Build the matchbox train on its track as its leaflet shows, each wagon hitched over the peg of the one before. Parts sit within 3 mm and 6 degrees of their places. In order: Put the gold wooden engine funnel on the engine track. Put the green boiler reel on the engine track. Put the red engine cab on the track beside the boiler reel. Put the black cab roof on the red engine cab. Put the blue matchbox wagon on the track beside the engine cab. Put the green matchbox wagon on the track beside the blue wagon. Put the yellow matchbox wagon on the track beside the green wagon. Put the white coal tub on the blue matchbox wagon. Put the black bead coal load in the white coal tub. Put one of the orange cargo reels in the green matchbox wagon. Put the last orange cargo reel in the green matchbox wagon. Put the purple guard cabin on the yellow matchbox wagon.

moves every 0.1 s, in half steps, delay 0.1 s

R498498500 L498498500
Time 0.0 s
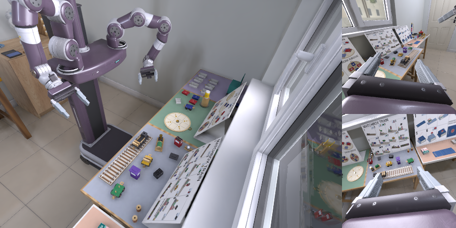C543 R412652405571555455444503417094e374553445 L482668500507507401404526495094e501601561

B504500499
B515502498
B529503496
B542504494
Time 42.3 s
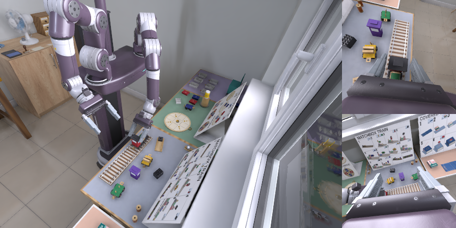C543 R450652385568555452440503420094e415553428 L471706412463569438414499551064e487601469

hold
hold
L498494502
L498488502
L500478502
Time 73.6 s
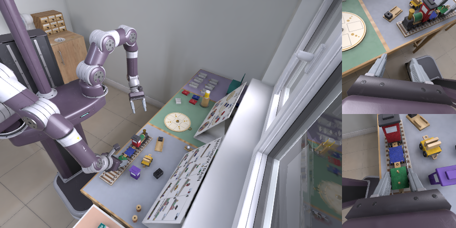C543 R455722388535574558586501449046e401620365 L471711473526573437407500462064e451601504

R498506500
R500502500
hold
hold
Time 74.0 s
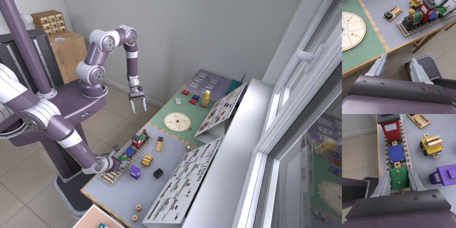C543 R455723388534573558586501449046e402621365 L471711473526573437407500462064e451601504

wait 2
R500498498
hold
R498500500
hold
R498498498
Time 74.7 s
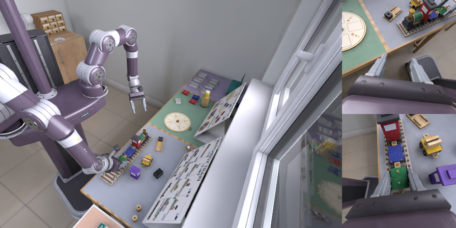C543 R455723388535574558586500448046e401621365 L471711473526573437407500462064e451601504

hold
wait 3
R500498500500500500515
hold
R498500500
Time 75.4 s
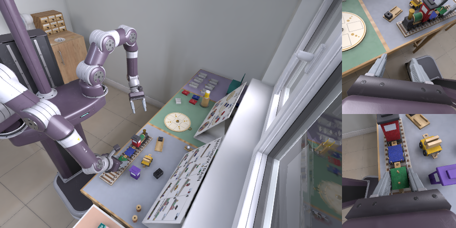C543 R455723388535574558586501448061e401621365 L471711473526573437407500462064e451601504

hold
hold
hold
R498494500 L502490486
R498490500 L509480470500504500500
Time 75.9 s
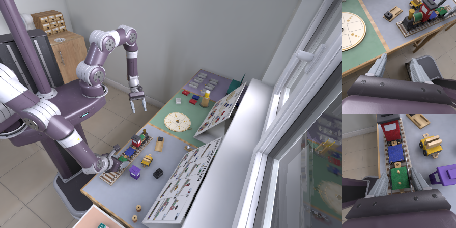C543 R455723388534574558586501448061e402621365 L471710473526573437407500462064e451601504

R498482498 L519474444500508500500
R498474498 L527470422500512500500
R498468500 L530468412498514498500
R498464498 L531470409496516499503
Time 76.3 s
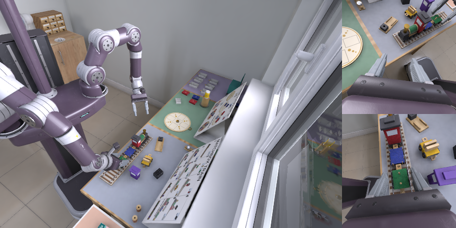C543 R455719388535574558586500448061e401618365 L476705459521573435405500469064e458595494

R485442484 L531474409493516497500
R472420468500502500500 L533474407491514497500
R455424451 L529476410491516497500
R443438439 L527478408493520497504
